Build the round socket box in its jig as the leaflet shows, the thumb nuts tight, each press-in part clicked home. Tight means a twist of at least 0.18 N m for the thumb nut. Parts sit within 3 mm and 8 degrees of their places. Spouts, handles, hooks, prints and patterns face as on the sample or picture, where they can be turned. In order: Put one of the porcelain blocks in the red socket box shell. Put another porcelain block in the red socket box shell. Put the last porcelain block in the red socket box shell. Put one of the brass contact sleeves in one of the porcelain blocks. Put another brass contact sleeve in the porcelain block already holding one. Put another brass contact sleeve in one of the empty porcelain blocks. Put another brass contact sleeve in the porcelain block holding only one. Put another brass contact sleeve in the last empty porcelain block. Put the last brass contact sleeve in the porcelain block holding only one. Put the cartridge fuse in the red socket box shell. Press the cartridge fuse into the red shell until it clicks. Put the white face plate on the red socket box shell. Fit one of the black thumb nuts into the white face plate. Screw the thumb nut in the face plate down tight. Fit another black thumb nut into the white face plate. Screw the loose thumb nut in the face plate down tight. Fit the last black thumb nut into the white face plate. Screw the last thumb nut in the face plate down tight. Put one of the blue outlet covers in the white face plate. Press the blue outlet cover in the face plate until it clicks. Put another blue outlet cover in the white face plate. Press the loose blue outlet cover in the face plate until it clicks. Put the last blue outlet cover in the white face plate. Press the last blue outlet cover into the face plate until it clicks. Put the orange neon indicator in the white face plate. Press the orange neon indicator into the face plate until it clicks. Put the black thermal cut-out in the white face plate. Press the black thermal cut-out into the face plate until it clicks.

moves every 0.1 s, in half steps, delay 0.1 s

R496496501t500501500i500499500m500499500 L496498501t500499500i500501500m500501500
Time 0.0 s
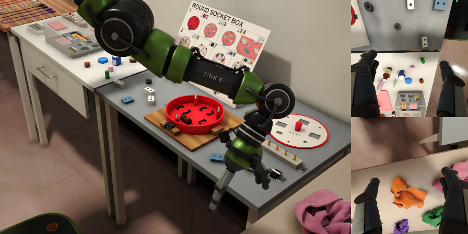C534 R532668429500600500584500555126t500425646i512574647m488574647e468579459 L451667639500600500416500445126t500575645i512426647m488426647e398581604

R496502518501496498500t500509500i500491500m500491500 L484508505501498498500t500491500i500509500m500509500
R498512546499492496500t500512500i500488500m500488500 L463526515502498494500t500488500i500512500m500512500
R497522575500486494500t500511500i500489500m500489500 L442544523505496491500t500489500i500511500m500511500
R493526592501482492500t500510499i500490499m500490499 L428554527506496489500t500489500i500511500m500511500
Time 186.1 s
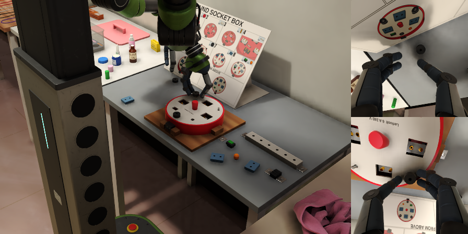C534 R516690584499600500412499547031t500475646i512523647m488523647e497601511 L493692642499600507517507402032t500525645i512476647m488476646e444602590

R501498498501410498500t500506500i500494500m500495500
R501498496501446498500t500506500i500494500m500495500
R499500497502476501500t500506500i500494500m500495500
R499500497t500506500i500499500m500495500
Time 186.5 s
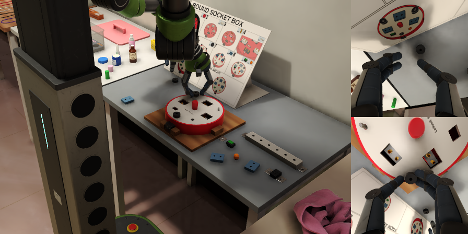C534 R516690584500600500401500489022t500481646i512519647m488519647e496605500 L493692642499600507517507402032t500525645i512476647m488476646e444602590

Rt500502499i500498499m500499500
R501500498500500500500t500507497i500493497m500496498
Rt500512494i500488495m500491496
R499500497500508500500t500516493i500486495m500488495
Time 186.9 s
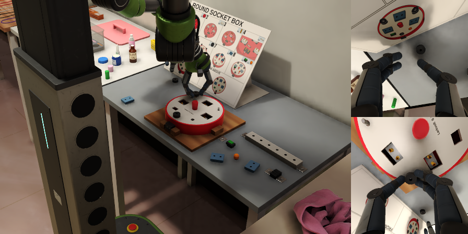C534 R516690584500600500401500485017t500483646i512518647m488517647e496605499 L493692642499600507517507402032t500525645i512476647m488476646e444602590

R499498497500546500500
R499498497500588500500t500514494
R499498497500616500500i500488496
R499498497500626500500
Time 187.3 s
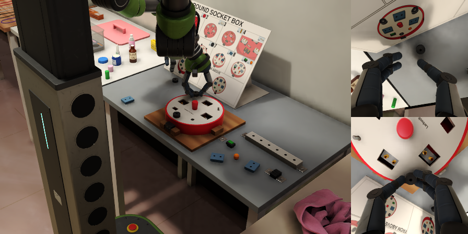C534 R516690583500600500402499519016t500484645i512516646m488517646e496604504 L493692642499600507517507402032t500525645i512476647m488476646e444602590

R499498497500628500500
R499498497498628499500
R501498498498628499500
R501498498498628499500
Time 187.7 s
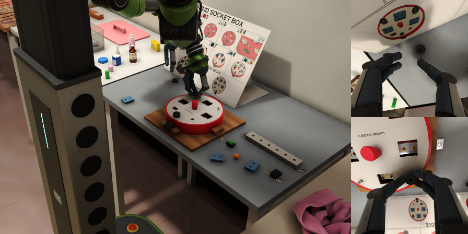C534 R516690583500600501444499583016t500484645i512516646m488517646e498599517 L493692642499600507517507402032t500525645i512476647m488476646e444602590

R501498496499630502500
R499498496499630502500
R499498496499630502500
R499498497499628502500
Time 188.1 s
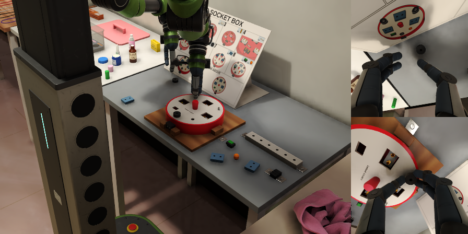C534 R516690583501600501521499598016t500484645i512516646m488517646e503595524 L493692642499600507517507402032t500525645i512476647m488476646e444602590

R499498497499628502500
R501498498499630502500
R501498496500630500500
R499498497502630501500
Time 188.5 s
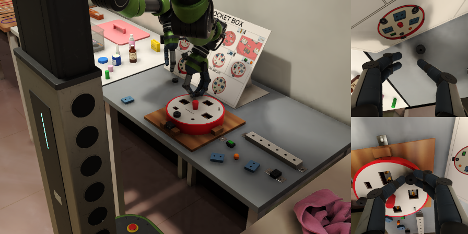C534 R516690584501600500585500552016t500484645i512516646m488517646e507597519 L493692642499600507517507402032t500525645i512476647m488476646e444602589

R499498497502630501500
R499498496502630501500
R499498496502630501500
R499498496502630501500
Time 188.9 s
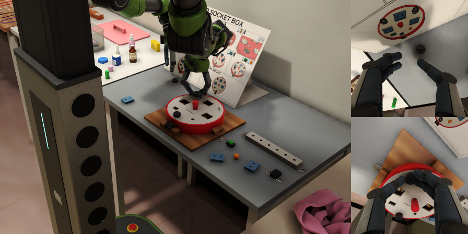C534 R516690584501600499597499475016t500484645i512516647m488517646e505603505 L493692642499600507517507402032t500525645i512476647m488476646e444602589

R500498494502630501500
R502498494504622501500t500511496i500491497m500492497
R499498496504592499500t500504499i500497499m500497499
Rt500500499i500501500m500501500
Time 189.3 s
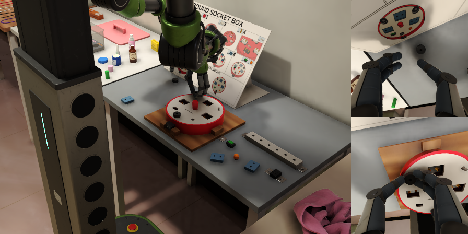C534 R516690584500600499551499414016t500483645i512516646m488516646e500607492 L493692642499600507517507402032t500525645i512476647m488476646e444602590

R501498496503482499500t500499500i500503500m500503500
R501500496500422500500t500498500i500504500m500504500
R499500497500386500500t500497500i500505500m500505500
R499498497500374500500t500497499i500505500
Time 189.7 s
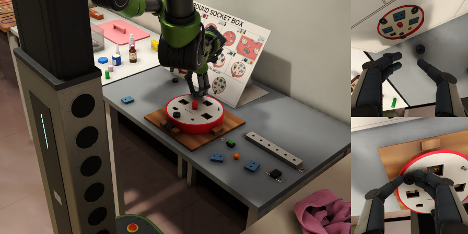C534 R516690584500600499565499424023t500479646i512519647m488519646e500607492 L493691642499600507517507402032t500525645i512476647m488476646e444602590

R499498497502372501500t500497499
R501496498499372502500t500498500
R499498497499372502500m500501501 L499498497
R499496497499372502500
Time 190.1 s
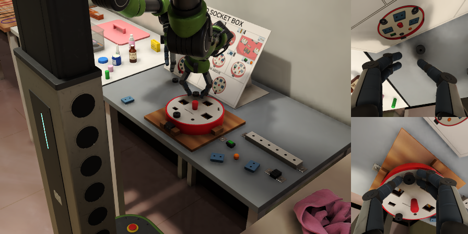C534 R516690583501600500600499494030t500476645i512523647m488522646e505603504 L493692642499600507517507402032t500525645i512476647m488476646e444602590

R499498497500372500500
R499496497498372499500
R499498497498372499500
R499496497498372499500
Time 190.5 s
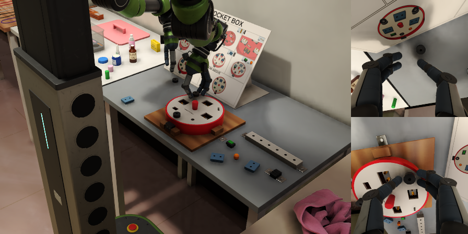C534 R516690583500600501574499568030t500476645i512523647m488523647e507598518 L493692642499600507517507402032t500525645i512476647m488476646e444602590

R499498497498372499500
R499498496500374500500
R501498498500374500500
R501498496500372500500
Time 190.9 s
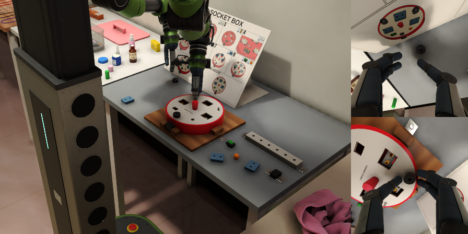C534 R516690583500600501503499600030t500476645i512523647m488523647e504595525 L493692642499600507517507402032t500525645i512476647m488476646e444602590

R501498498501372498500
R499498496499372497500
R499498497499372497500
R501498498501372498500
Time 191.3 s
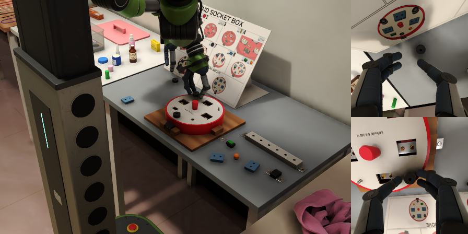C534 R516690584500600500430500571030t500476645i512523647m488523647e498599518 L493692642499600507517507402032t500525645i512476647m488476646e444602590

R501498496500372500500
R501498496501378498500t500504500i500496500m500495499
R501498496501410498500i500495500m500494499
Rt500504500i500495500m500494500
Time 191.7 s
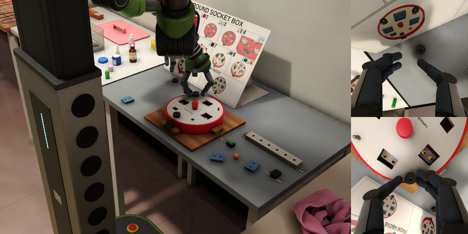C534 R516690584500600499400500501027t500478645i512522647m488521647e496604504 L493692642499600507517507402032t500525645i512476647m488476646e444602590

R499500497502520501500t500504500i500495500m500495500
R499500497502578501500t500504500i500495500m500501500
R499500497500614500500t500504500i500495500m500501500
R501500498500626500500t500502499i500499499m500496499
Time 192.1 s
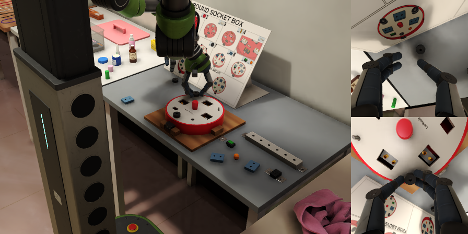C534 R516690583500600501402500518019t500481645i512516647m488518647e496604504 L493692642499600507517507402032t500525645i512476647m488476646e444602590

R501498498500628500500t500508497i500495498m500492498
R499498497498630499500t500513494i500490496m500488496
R499498497497630501500t500514494i500489496m500489496
R499498497497630501500i500489496m500489496
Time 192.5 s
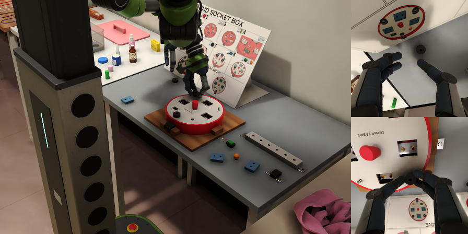C534 R516690583500600501445500583016t500483645i512516646m488516646e498599518 L493692642499600507517507402032t500525645i512476647m488476646e444602590

R499496496499628502500
R499496496500628500500
R499496496499628502500
R499496497499628502500
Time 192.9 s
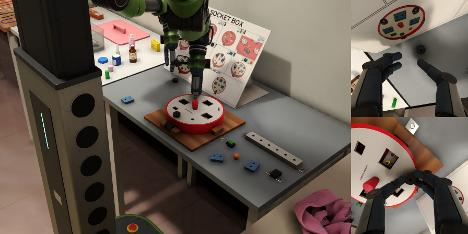C534 R516690583501600501521499598016t500483644i512516646m488516646e503595524 L493692642499600507517507402032t500525645i512476647m488476646e444602590

R499498497499628502500
R499498497499630502500
R499498497501630503500
R499496497502628501500
